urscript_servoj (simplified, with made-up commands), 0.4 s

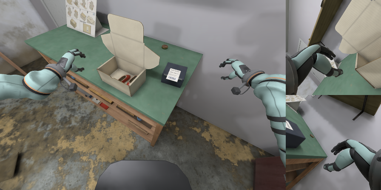R joints 15 50 13 117 56 -59 31, 558 -381 952, 57 5 -82, 82 8 57, 44, tips 13 11 105, 18 67 105, 3 68 105. L joints 108 93 -119 126 -12 -52 143, 570 287 992, 70 -13 -70, -69 13 -71, 44, tips 12 -11 104, 18 -67 105, 4 -67 105. Torso joints 192. Base. Head 1 44. Camera 170 0 1300, 58 1 -82, 1 -100 0
right: servoj([0.2678, 0.8736, 0.2235, 2.0434, 0.9732, -1.0231, 0.5451])
right: rq_move(116)
right: set_thumb([0.013, 0.011, 0.105])
right: set_index([0.018, 0.067, 0.105])
right: set_middle([0.003, 0.068, 0.105])
left: servoj([1.8791, 1.6251, -2.0827, 2.2026, -0.2100, -0.9015, 2.4940])
left: rq_move(117)
left: set_thumb([0.012, -0.011, 0.104])
left: set_index([0.018, -0.067, 0.105])
left: set_middle([0.004, -0.067, 0.105])
set_torso([0.192])
set_base([0.000, 0.000, 0.0000])
set_head([0.0124, 0.7647])

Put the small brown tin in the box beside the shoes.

right: servoj([0.2703, 0.8730, 0.2213, 2.0414, 0.9723, -1.0234, 0.5450])
left: servoj([1.8782, 1.6231, -2.0827, 2.1990, -0.2107, -0.8998, 2.4953])
left: rq_move(115)
set_base([-0.022, -0.096, 0.1236])
